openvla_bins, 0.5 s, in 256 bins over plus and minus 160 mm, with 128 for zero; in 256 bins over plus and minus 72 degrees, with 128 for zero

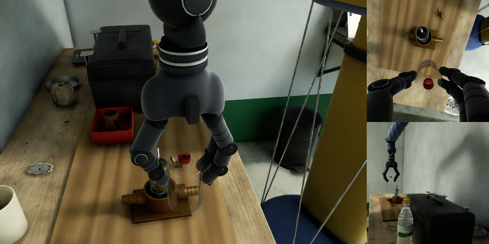R 1 77 473, 1 83 56, 96 -15 22, 49, tips 0 -37 176, 15 35 178, -15 35 178. Camera 531, -1 -83 -56

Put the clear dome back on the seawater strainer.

98 63 153 128 128 128 57 128 128 128 128 128 128 128 128 128
